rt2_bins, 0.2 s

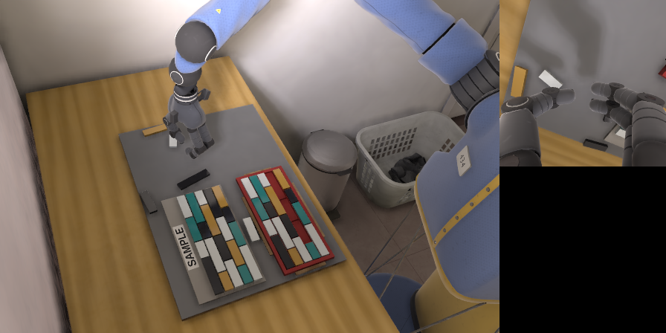R 802 -249 56, -1 0 -100, -73 68 1, 23, tips 0 -23 159, 15 22 161, -15 22 160. Base. Camera 742 637 1033, -9 -64 -76, -100 3 9

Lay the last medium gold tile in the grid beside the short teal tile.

0 155 103 127 128 127 104 216 128 128 128 128 128 128 128 128 128 128 128 128
